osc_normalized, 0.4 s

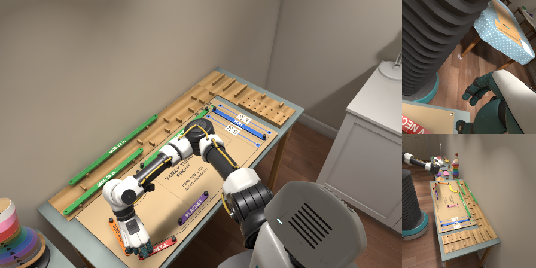R 301 -334 153, 0 3 -100, -17 98 3, 33, tips 15 23 125, 24 71 126, 6 70 126, -10 40 66, -21 39 60. Base. Camera 293 179 1248, -24 -62 -75, -94 35 0

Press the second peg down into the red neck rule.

done
